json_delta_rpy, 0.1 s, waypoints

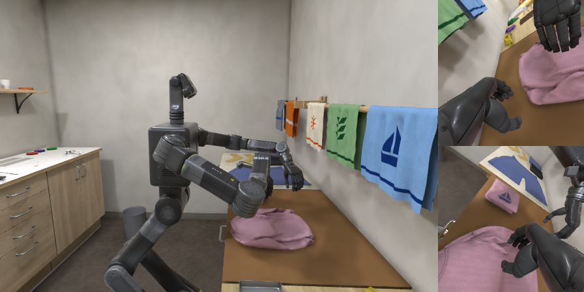R 380 50 922, -2 -9 -100, 22 97 -9, 40, tips 15 19 124, 21 74 126, 4 74 125, -13 75 122, -28 77 109. L 555 197 925, 3 -8 -100, -34 94 -9, 51, tips 15 -14 124, 21 -80 126, 4 -80 125, -12 -81 122, -28 -83 109. Base. Camera 253 -1152 1390, -6 98 -18, 100 6 -1

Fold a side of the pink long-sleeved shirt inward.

{"right": {"position": {"x": -0.3, "y": 44.5, "z": -19.3}, "rotation": {"roll": -1.6, "pitch": 0.5, "yaw": 2.9}, "grip": 0.40, "thumb": {"thumb_x": -0.1, "thumb_y": 0.6, "thumb_z": 0.0}, "index": {"index_x": 0.0, "index_y": -0.2, "index_z": 0.0}, "middle": {"middle_x": 0.0, "middle_y": -0.8, "middle_z": 0.0}, "ring": {"ring_x": 0.0, "ring_y": 0.5, "ring_z": 0.0}, "little": {"little_x": 0.1, "little_y": 0.5, "little_z": 0.0}}, "left": {"position": {"x": 0.1, "y": -0.3, "z": 0.0}, "rotation": {"roll": 0.1, "pitch": -0.2, "yaw": 0.0}, "thumb": {"thumb_x": 0.2, "thumb_y": 0.7, "thumb_z": 0.0}, "index": {"index_x": 0.0, "index_y": 0.2, "index_z": 0.0}, "middle": {"middle_x": 0.0, "middle_y": -0.2, "middle_z": -0.1}, "ring": {"ring_x": 0.0, "ring_y": 0.2, "ring_z": 0.0}, "little": {"little_x": 0.0, "little_y": -0.7, "little_z": 0.0}}, "base": {"forward": -0.7, "left": -0.1, "turn_left": 0.0}}
